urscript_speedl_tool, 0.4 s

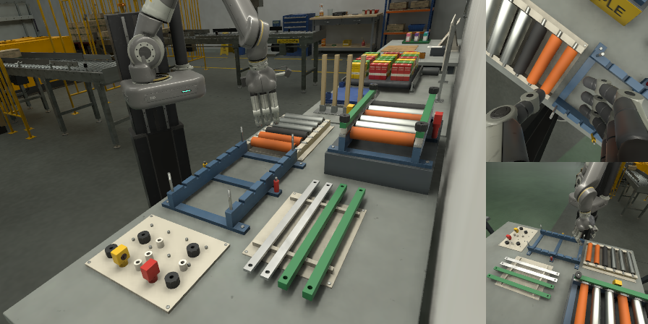R 54 366 1075, 10 98 17, 1 17 -99, 67, tips 0 -53 176, 30 37 178, 0 37 178, -30 37 178. Base. Camera 538, -4 45 89, 100 8 0

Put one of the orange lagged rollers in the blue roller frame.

speedl(in_tool([0.031, -0.095, 0.150, 0.11, 0.03, 1.25]), a=5)
rq_move(167)
set_thumb([0.000, 0.007, 0.000])
set_index([0.000, 0.001, 0.000])
set_middle([0.000, 0.001, 0.000])
set_ring([0.000, 0.001, 0.000])
set_base([0.000, 0.000, 0.000])
